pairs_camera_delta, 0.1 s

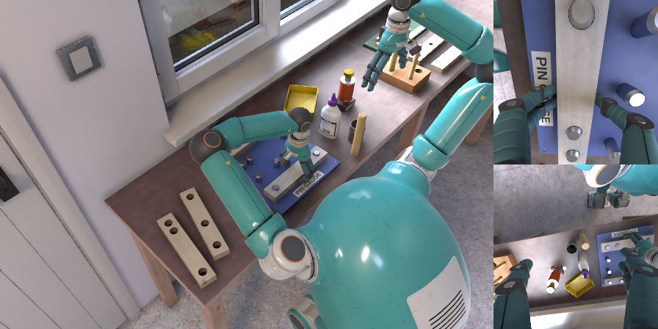R 399 -260 1208, 5 66 75, -80 48 -37, 126, tips 0 -75 146, 12 74 147, -12 74 147. L 162 25 1380, 5 66 75, -70 -51 49, 53, tips 0 35 145, 12 -35 147, -12 -35 147. Base. Camera 1095, -5 -66 -75

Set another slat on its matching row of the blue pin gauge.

R: position x=+0 y=+0 z=+0 | L: position x=+0 y=-2 z=-3 grip=+1 thumb thumb_x=+0 thumb_y=+1 thumb_z=+0 index index_x=+0 index_y=+0 index_z=+0 middle middle_x=+0 middle_y=+0 middle_z=+0 | base forward=+0 left=+0 turn_left=+0.0
